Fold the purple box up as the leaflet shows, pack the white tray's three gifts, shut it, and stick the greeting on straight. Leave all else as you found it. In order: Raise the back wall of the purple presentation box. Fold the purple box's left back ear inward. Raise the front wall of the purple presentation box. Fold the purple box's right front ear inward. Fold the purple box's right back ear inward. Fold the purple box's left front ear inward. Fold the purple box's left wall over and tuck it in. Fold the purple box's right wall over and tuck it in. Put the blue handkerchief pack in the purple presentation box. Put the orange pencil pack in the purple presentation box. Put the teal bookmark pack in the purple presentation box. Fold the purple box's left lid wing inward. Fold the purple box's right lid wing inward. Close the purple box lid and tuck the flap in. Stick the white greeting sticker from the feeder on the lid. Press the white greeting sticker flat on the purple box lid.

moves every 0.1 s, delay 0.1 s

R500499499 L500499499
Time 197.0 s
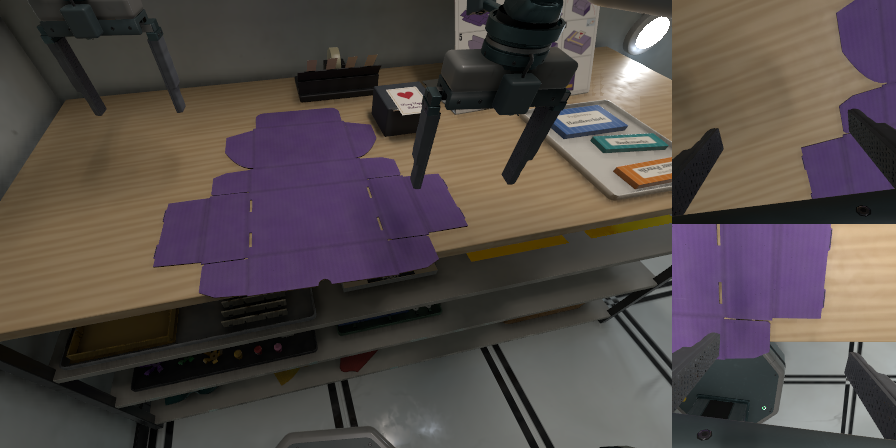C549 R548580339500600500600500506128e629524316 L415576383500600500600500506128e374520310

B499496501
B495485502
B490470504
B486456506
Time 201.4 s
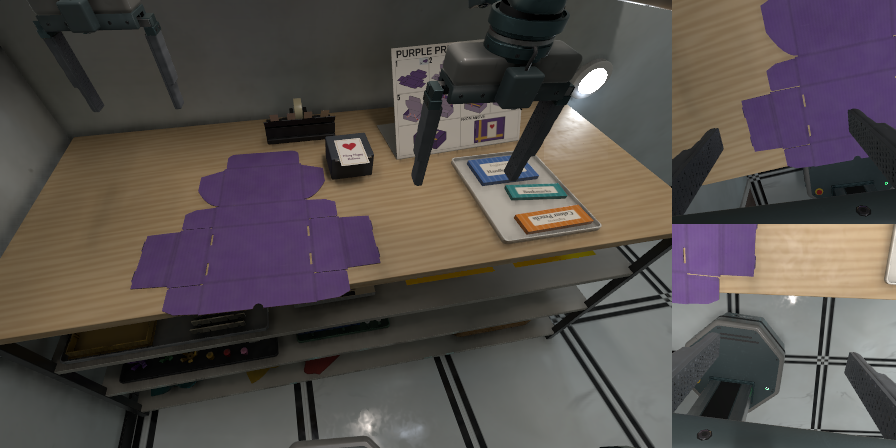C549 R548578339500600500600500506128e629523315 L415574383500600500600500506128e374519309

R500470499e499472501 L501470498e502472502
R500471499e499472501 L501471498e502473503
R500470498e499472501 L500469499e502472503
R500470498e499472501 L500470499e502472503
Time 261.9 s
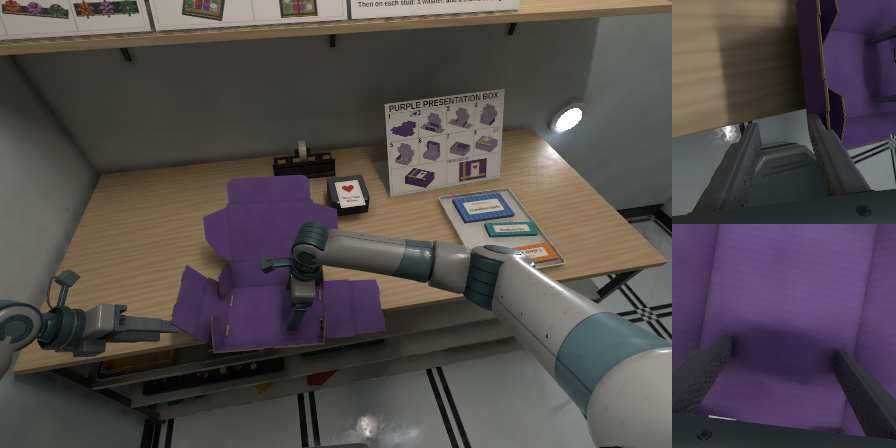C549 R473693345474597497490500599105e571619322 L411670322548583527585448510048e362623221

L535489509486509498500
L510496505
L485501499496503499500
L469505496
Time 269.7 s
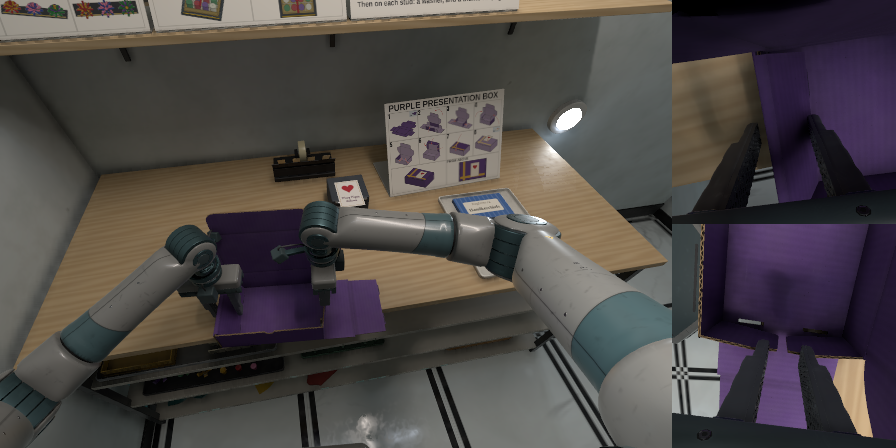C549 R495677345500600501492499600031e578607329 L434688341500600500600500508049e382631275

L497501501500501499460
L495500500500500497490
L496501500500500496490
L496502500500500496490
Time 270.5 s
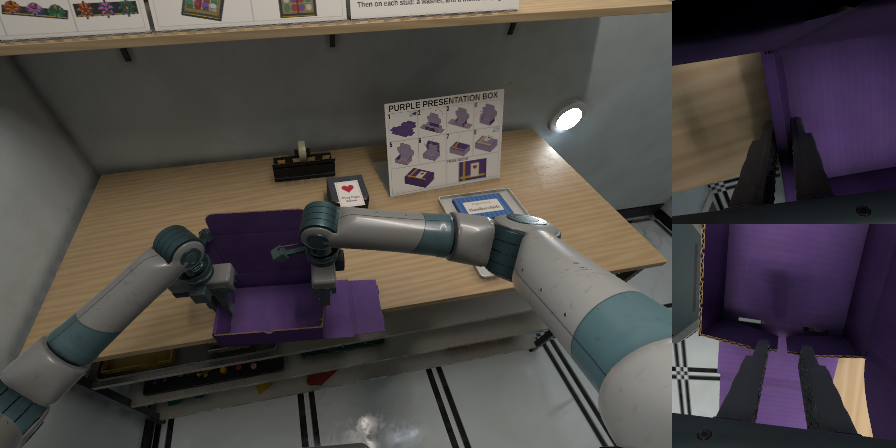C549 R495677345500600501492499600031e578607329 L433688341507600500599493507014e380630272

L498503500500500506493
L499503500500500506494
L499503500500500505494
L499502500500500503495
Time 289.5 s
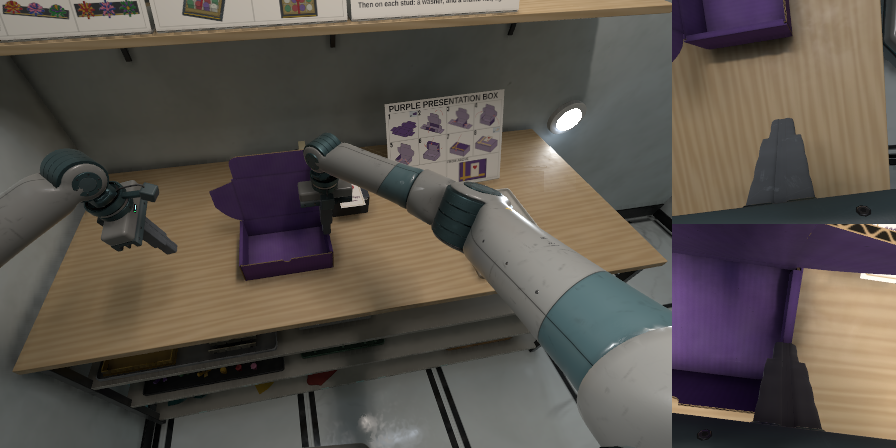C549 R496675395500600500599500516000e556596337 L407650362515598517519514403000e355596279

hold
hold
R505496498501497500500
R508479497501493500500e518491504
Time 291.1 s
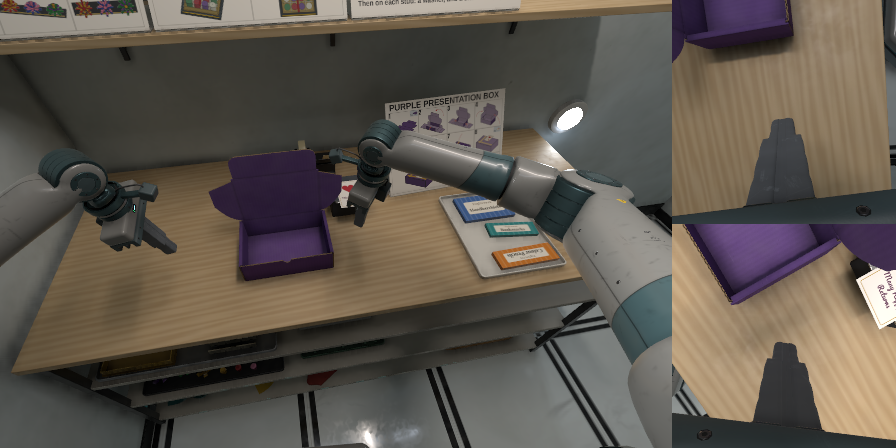C549 R518657386490599511541494591000e597588332 L407650361515598516519513403000e354595277

R533483488505460502500
R531484488505462502500
R523488490504471501500
R514492494
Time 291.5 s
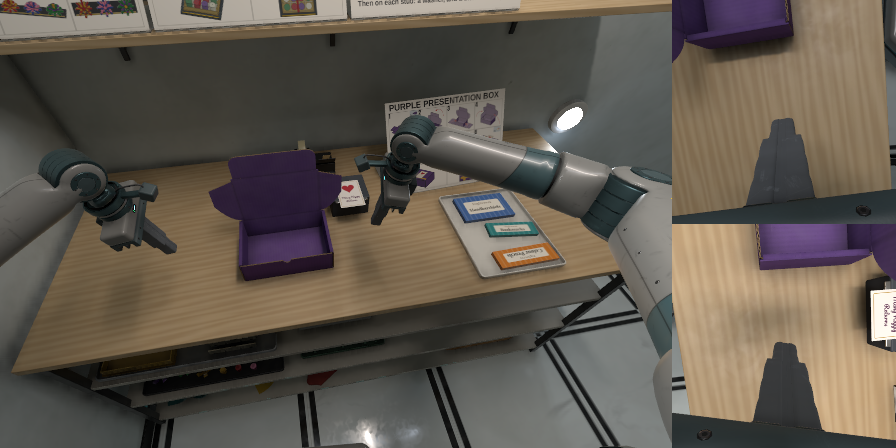C549 R528652382483598511501489599000e611583327 L407650361515598516519513403000e354595277

hold
hold
hold
hold
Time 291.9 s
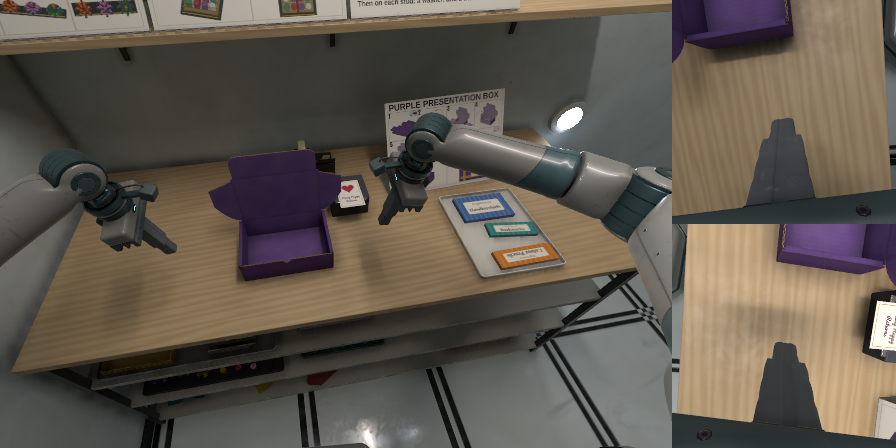C549 R531651381481598511486486598000e615581325 L407650361515598516519513403000e354595277

hold
hold
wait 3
B502496502
B509486509
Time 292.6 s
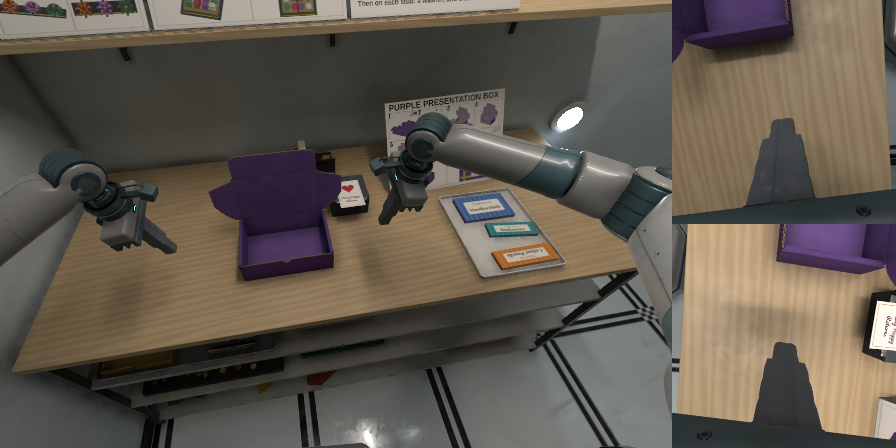C549 R532650381482598511486487598000e615581325 L407650361515598516519513403000e354595277

B518472518
B525461525
B528456528
B527458527
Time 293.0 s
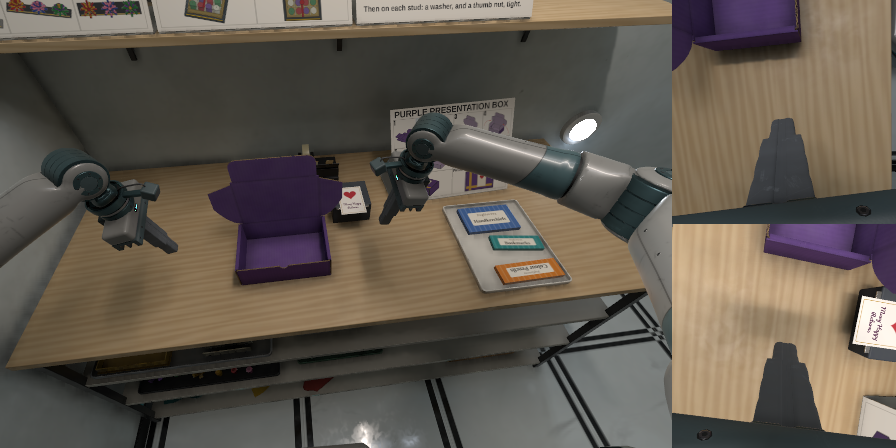C549 R532651382481598511486487598000e615582326 L408651362515598516519513403000e355596278

B522466522
B513480514
R495495495
hold
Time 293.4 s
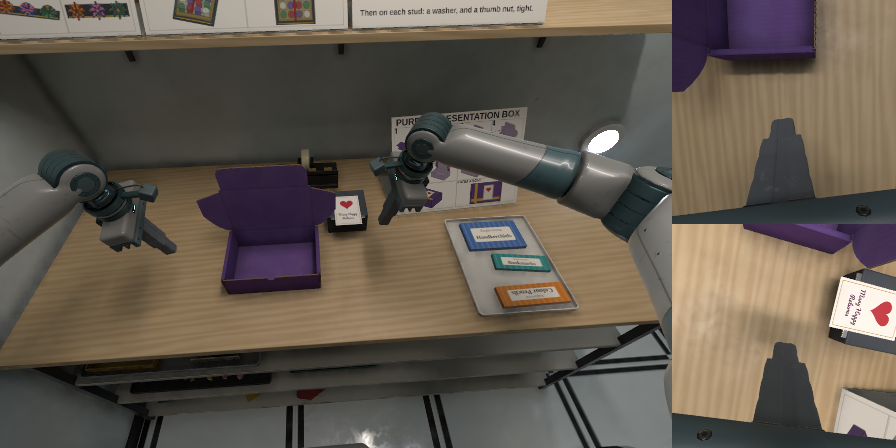C549 R530651380481598510486487598000e612581323 L406650360514598516519513403000e352595276

hold
hold
R504502502
hold
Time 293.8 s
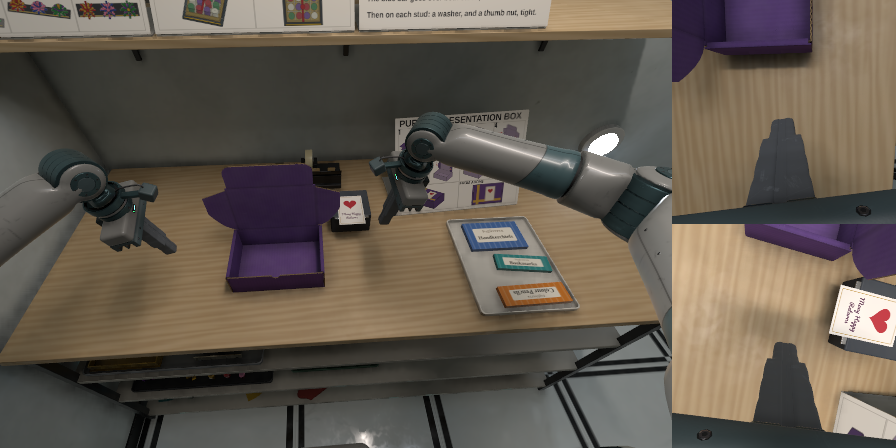C549 R532650381482598511486487598000e615581326 L407650361515598516519513403000e354595278

hold
hold
hold
hold
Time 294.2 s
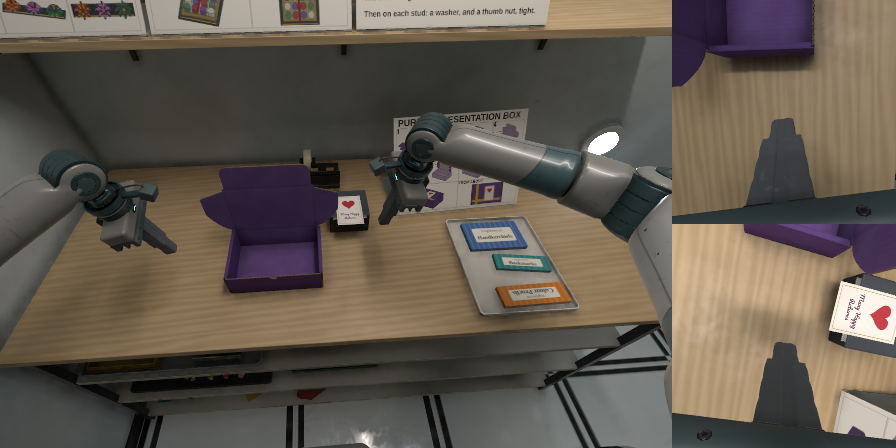C549 R531650381481598511486487598000e614581325 L407650361515598516519513403000e354595277

hold
hold
hold
hold
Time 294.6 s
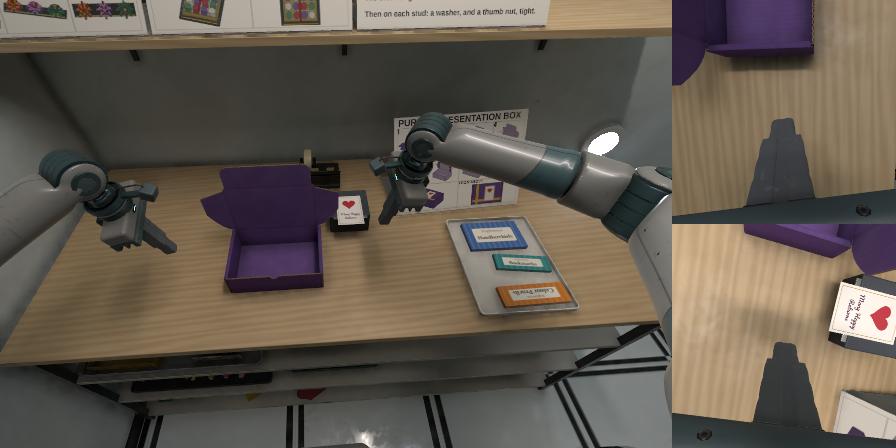C549 R531650381482598511486487598000e614581325 L407650361515598516519513403000e354595277

R527506505499500498540
R554513512498501497540
R578519518497502495540
R588522521497502495540
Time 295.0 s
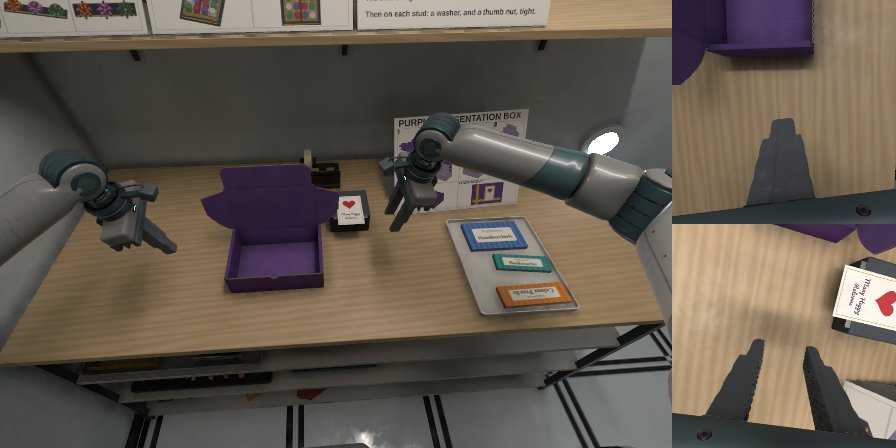C549 R540653383484598510486488598053e617581324 L407651361515598516519513403000e355595277

R591522521497502495540
R591523521497502495531e520497486
R590522521498502494500
R590522521498502494500
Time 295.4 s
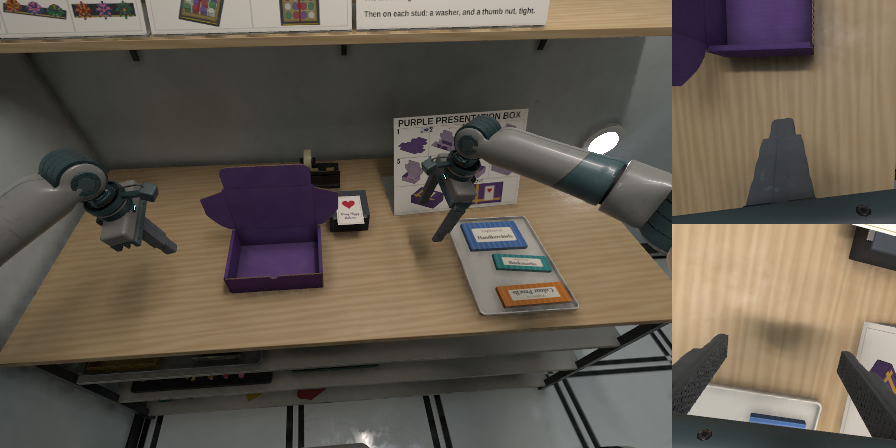C549 R567660389489599506487493599112e625581318 L407650361515598516519513403000e354595277

R590522521498501494500
R591522521497501494500
R590522521497502494500
R588524520497502494500
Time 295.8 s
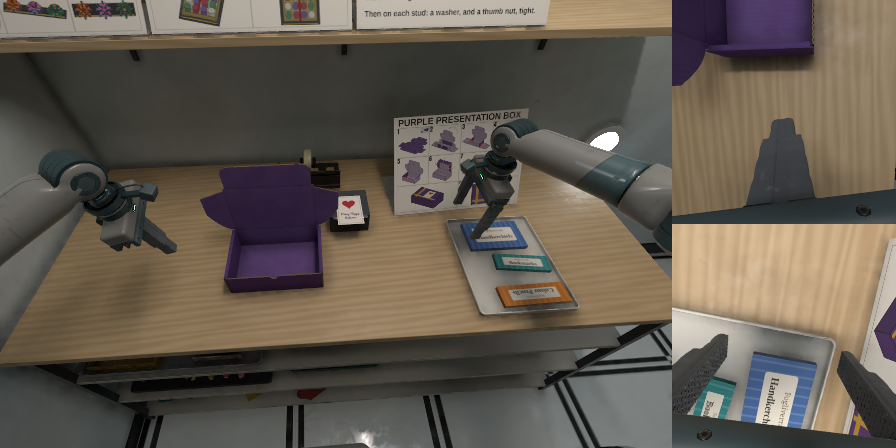C549 R595667396494600503488497599112e628581316 L407650361515598516519513403000e354595277

R578532517498502494500
R564538514499501495500
R541532508
R522519504
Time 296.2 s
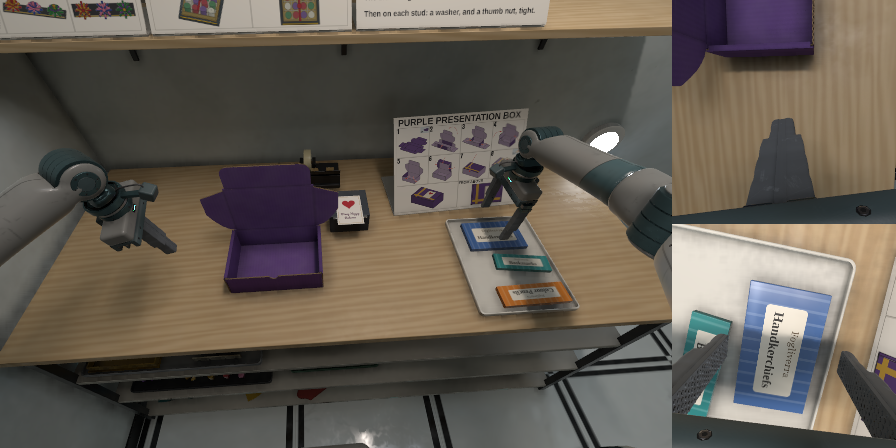C549 R620678402499600499490500599112e620585320 L407650361515598516519513403000e354595277

hold
hold
R501500498
hold
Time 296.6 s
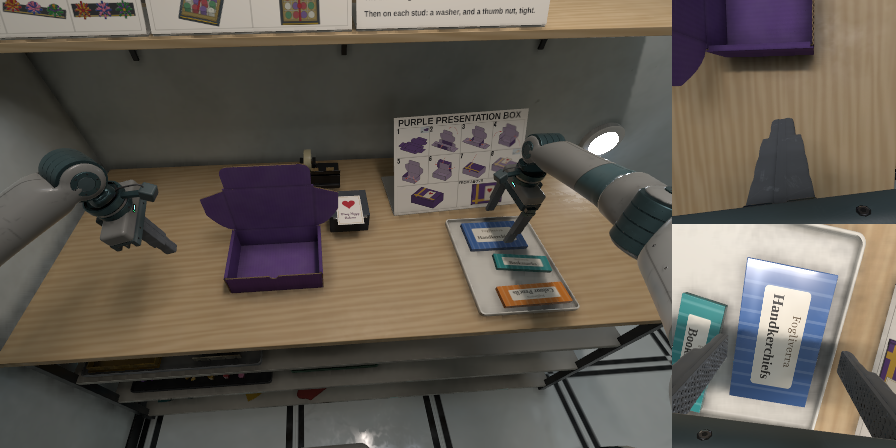C549 R622680402500600500490500599112e619586321 L407650361515598516519513403000e354595277

hold
hold
R499499499
R498498499
hold
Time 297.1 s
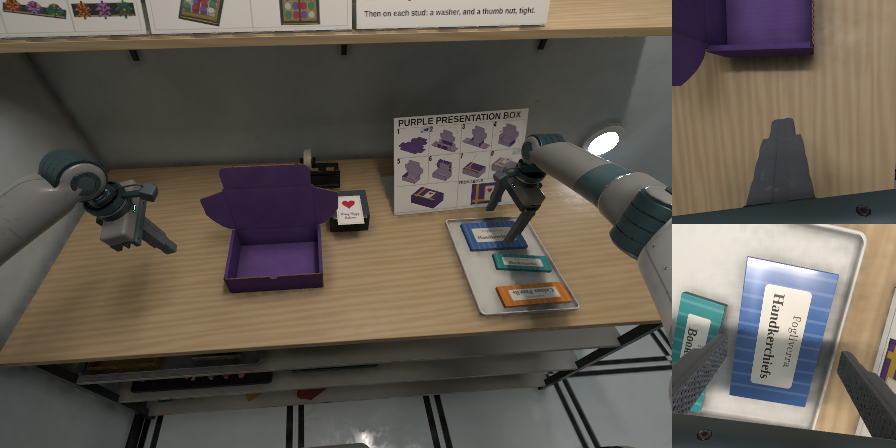C549 R622680402500600500490500599112e619586321 L407650361515598516519513403000e354595277

hold
R499499498
hold
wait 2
R500506497500502500494
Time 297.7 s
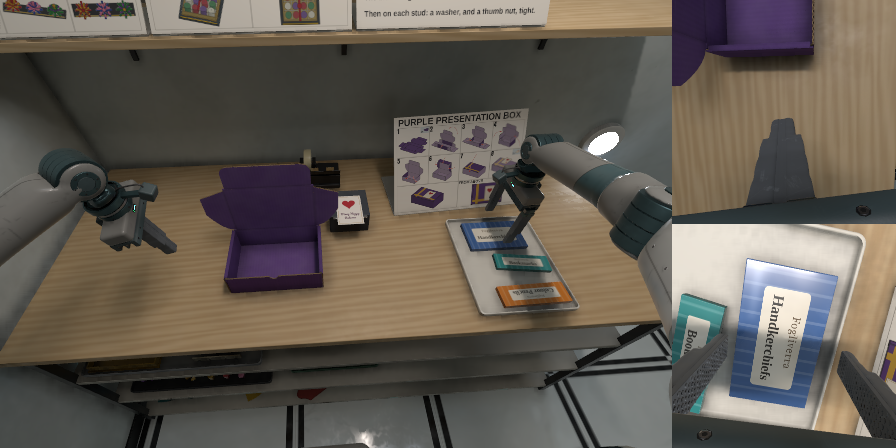C549 R622680402500600500490500600112e619586321 L407650361515598516519513403000e354595277

R500513495500503500500
R501520493500504500500e488509506
R501523494500504500500
R501523495
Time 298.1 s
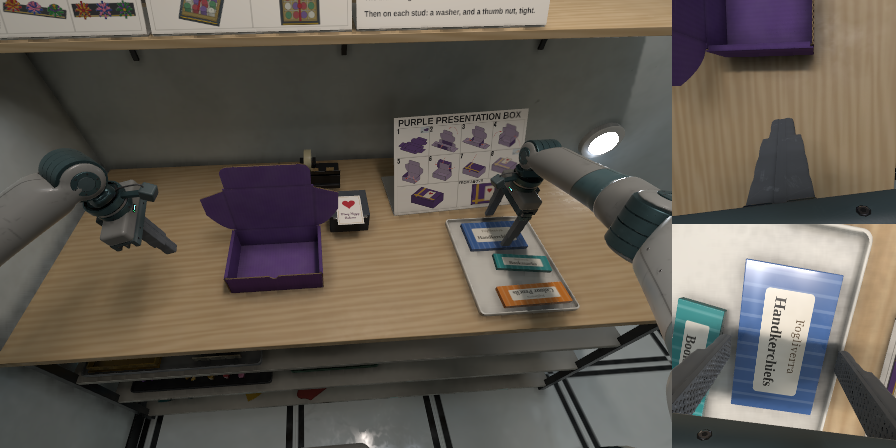C549 R622685401500600500493500600106e618588321 L407650361515598516519513403000e354595277

R500523497
R500516497
hold
hold
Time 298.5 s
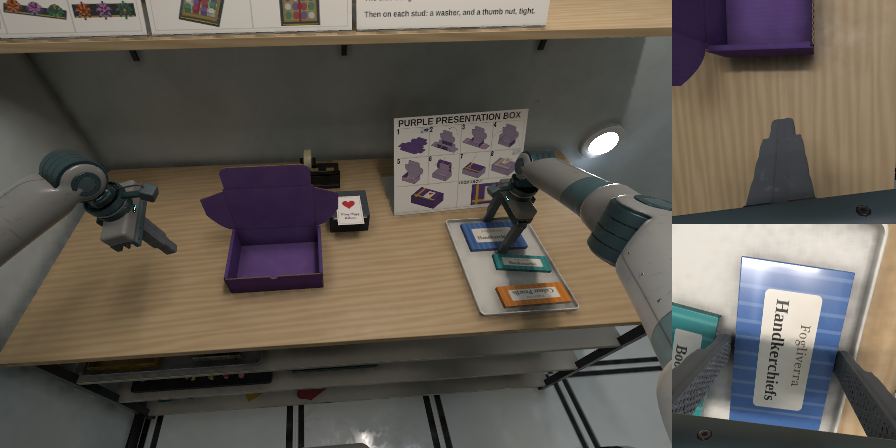C549 R622692401500600500495500600106e613591322 L407651361515598516519513403000e354595277

R500500498
hold
hold
R500498499500500500495
hold
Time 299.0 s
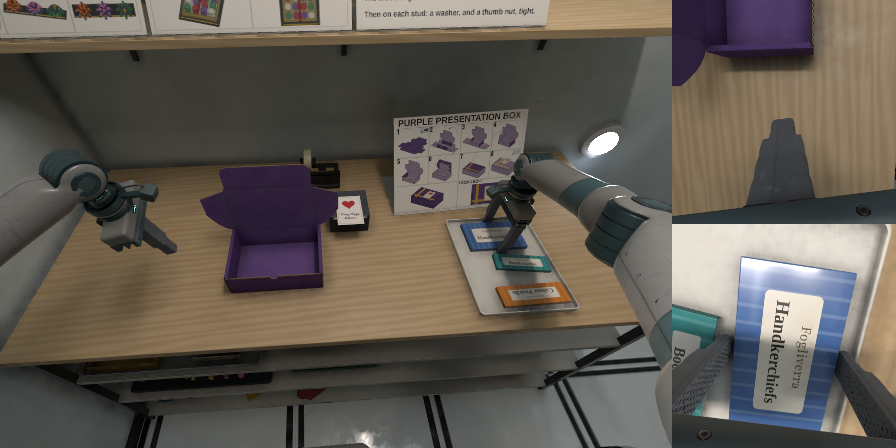C549 R622692401500600500495500600106e613592322 L407650361515598516519513403000e354595277

hold
R499498498500500500495
hold
R499499498500500500495
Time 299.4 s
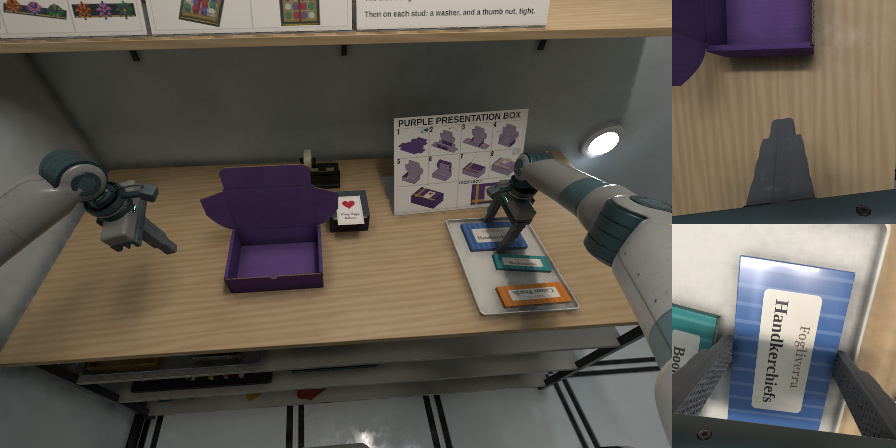C549 R622692401500600500495500600099e612592322 L407651361515598516519513403000e354595277

hold
R500499498500500500495
hold
hold
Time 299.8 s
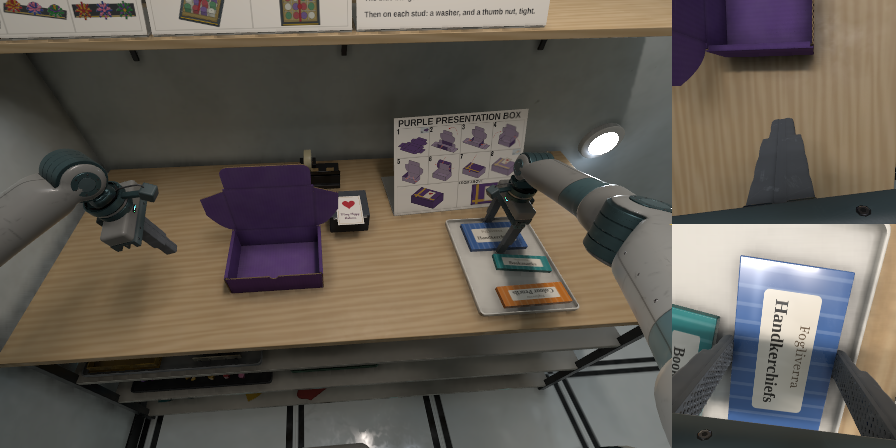C549 R622692401500600500495500600098e612592322 L407650361515598516519513403000e354595277

R497480498
R491463496
R474456493
R455463487
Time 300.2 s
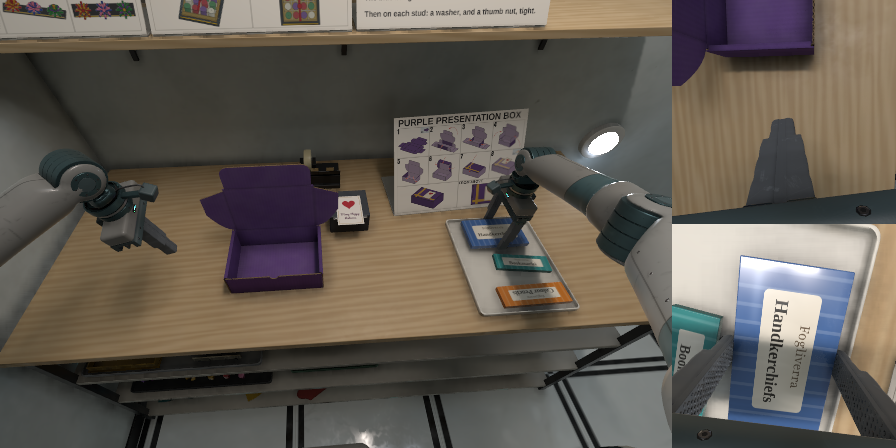C549 R620685400501600500495500600098e619588319 L407651361515598516519513403000e354595277

R439474484e514488494
R431482483
R427487483
R426489482
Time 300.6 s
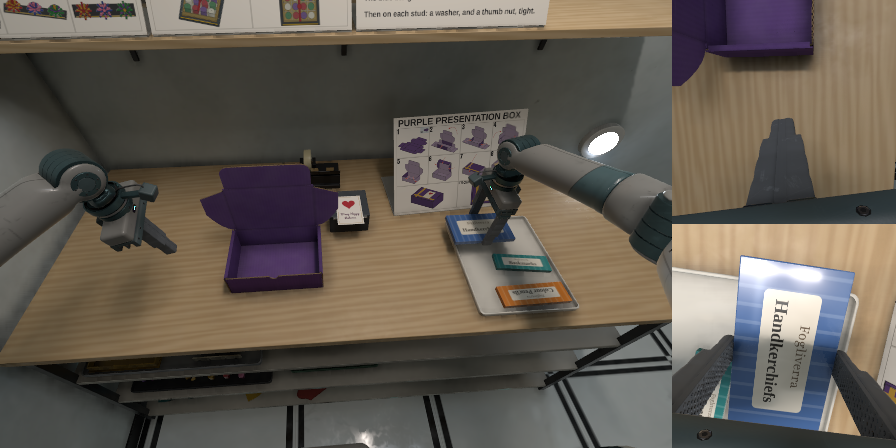C549 R603678397501600500495500600098e623585318 L407650361515598516519513403000e354595277

R426490482
R426489482
R426489482e479502514
R426489483e475501516
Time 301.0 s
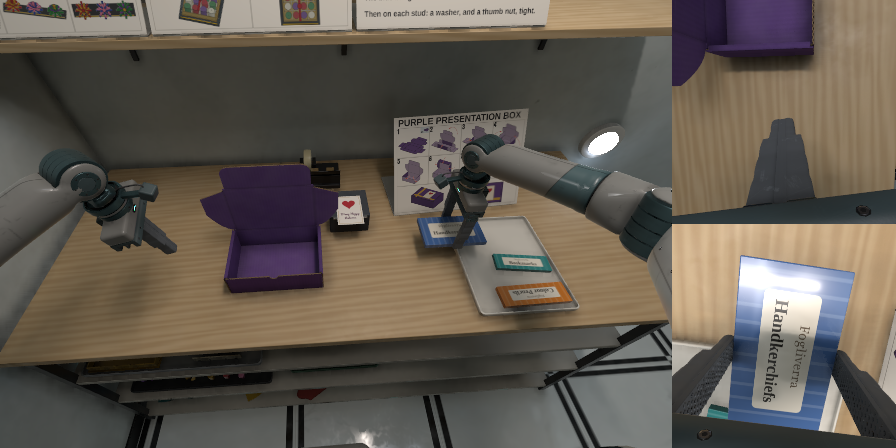C549 R578675392501600500495500600098e620586320 L407650361515598516519513403000e354595277

R426489483
R427489483
R427490482
R427491483
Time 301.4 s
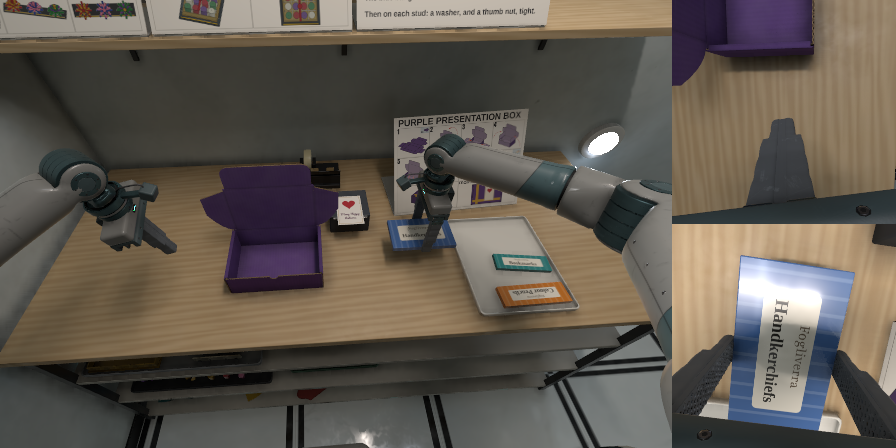C549 R555672387501600500495500600098e611586325 L407650361515598516519513403000e354595277

R426491484
R426492485e454504519
R426492486e450503519
R426493488500499500500e447503518
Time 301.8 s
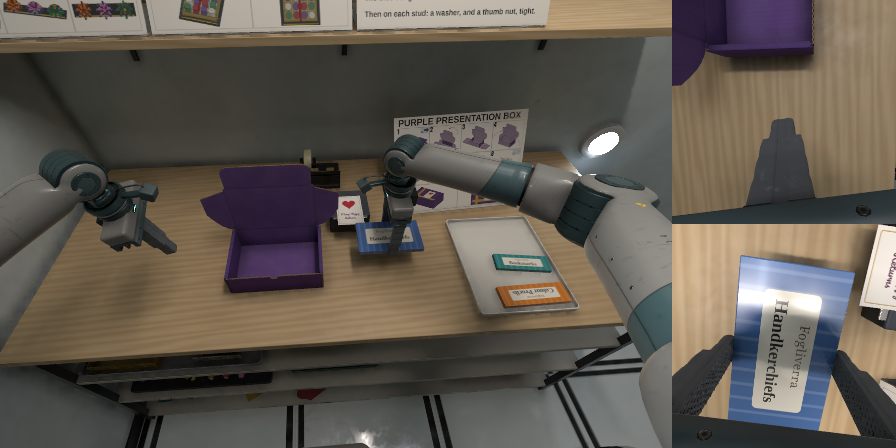C549 R535670383501600500495501600098e602588330 L407650361515598516519513403000e354595277

R426494489e442504517
R426495491e439504515
R426496491e436503512
R426497492e434503509
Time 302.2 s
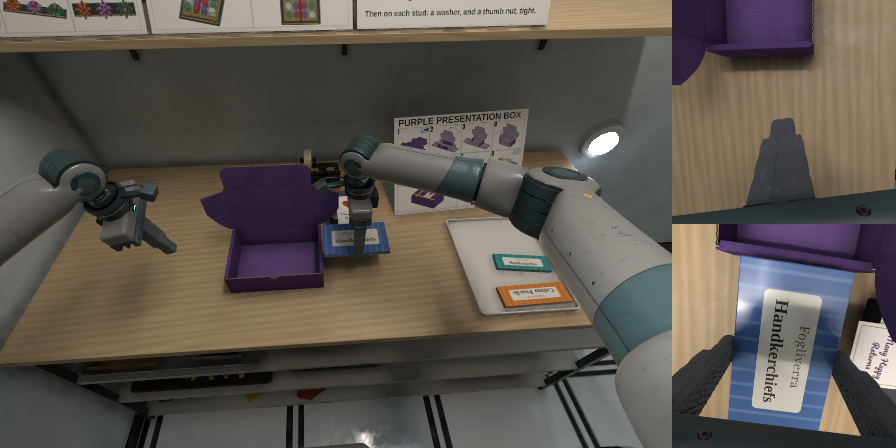C549 R512668381501600499494501600098e586589335 L407650361515598516519513403000e354595277

R426498493e431502507
R426499493e429501504
R426498494501500501500
R426498494
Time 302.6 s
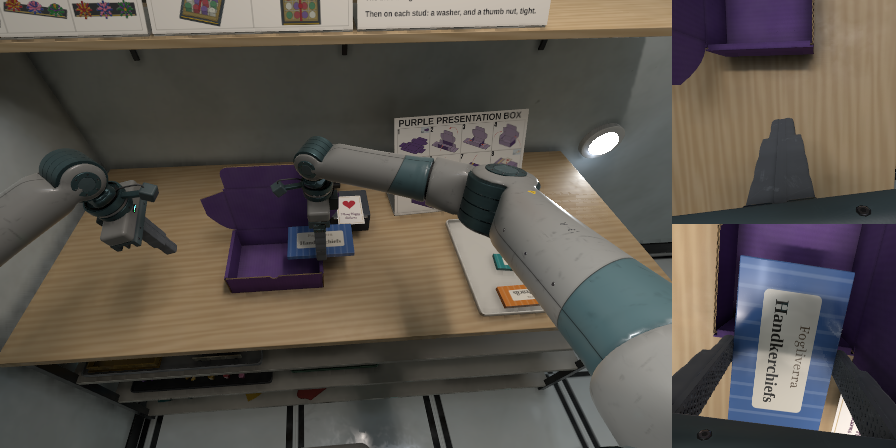C549 R487668379501600499494501600098e560589338 L407650361515598516519513403000e354595277

R426498494
R430498494
R449498495
R471498497
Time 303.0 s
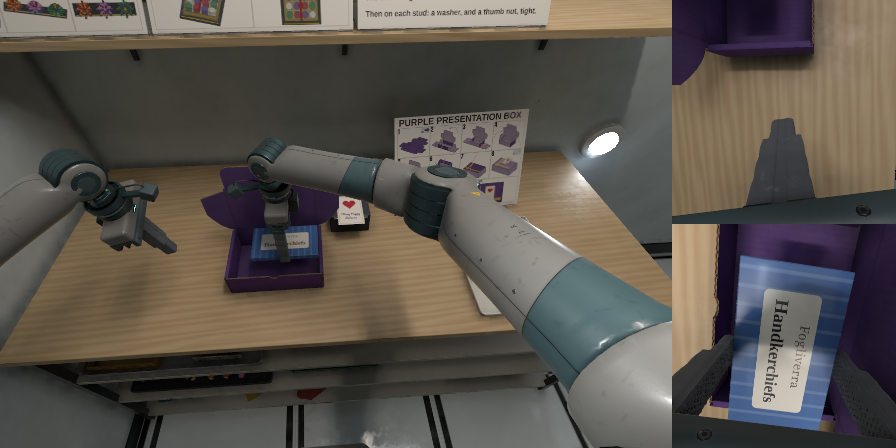C549 R465668378501600499494501600098e539589336 L408650361515598516519513403000e355595277

hold
hold
hold
hold
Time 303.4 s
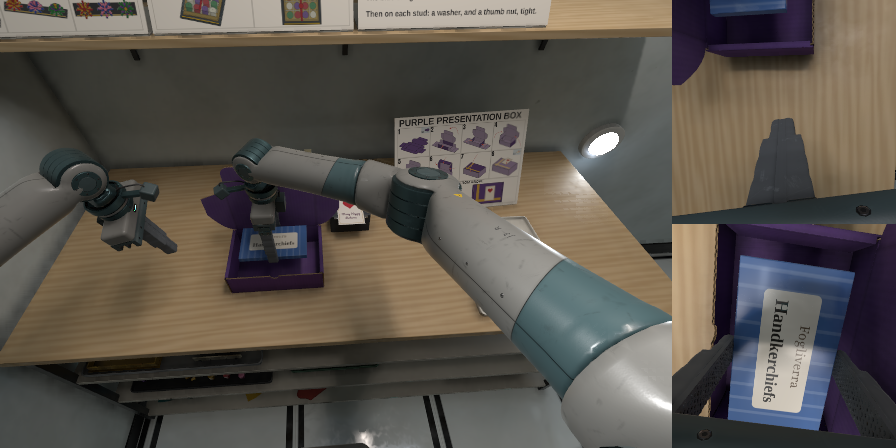C549 R462668378500600500494500600098e536588336 L408650361515598516519513403000e355595277

R501514498
R501529498
R502541498
R503545499
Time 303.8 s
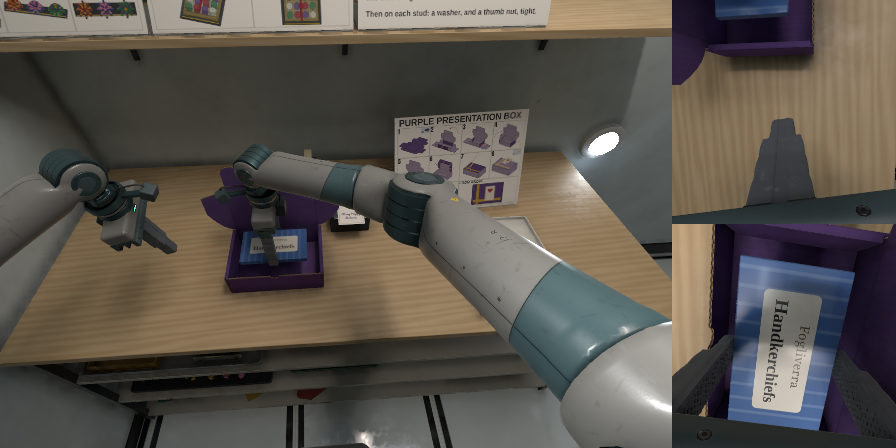C549 R462673378500600499494501600098e535590335 L408650361515598516519513403000e355595277

R502545499
R502543499
R502536499
R502527499
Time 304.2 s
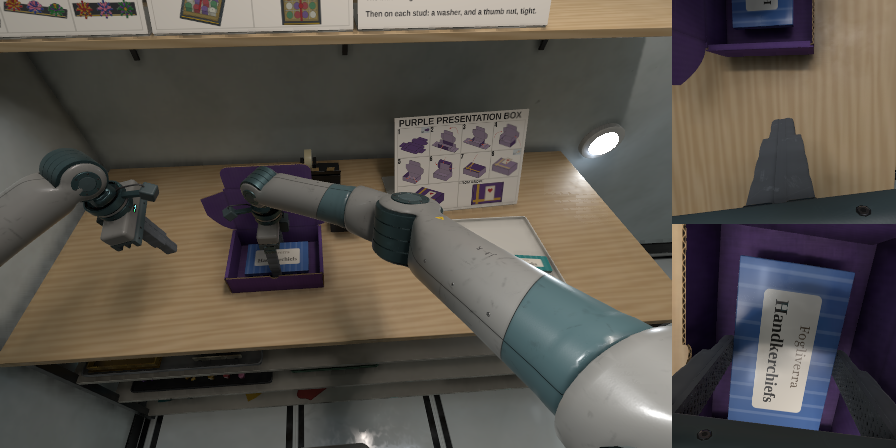C549 R462689378500600499494501600098e529598329 L408650361515598516519513403000e355595277

R502517499
hold
hold
hold
